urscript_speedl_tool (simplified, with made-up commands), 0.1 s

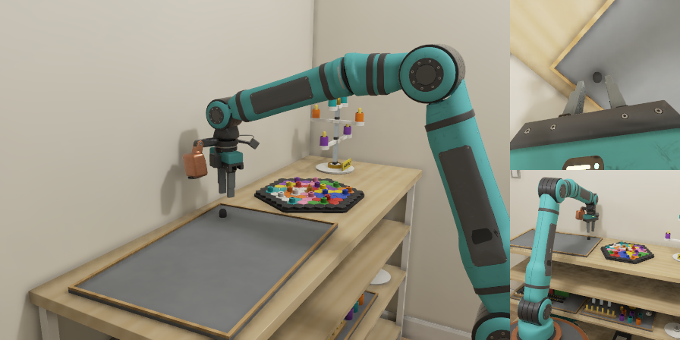R -80 430 1351, 0 100 0, 55 0 -83, 36. Camera 511, 0 26 97, 100 0 0

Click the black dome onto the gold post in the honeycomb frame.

speedl(in_tool([-0.024, 0.002, 0.023, 0.00, 0.00, 0.00]), a=5)
rq_move(172)
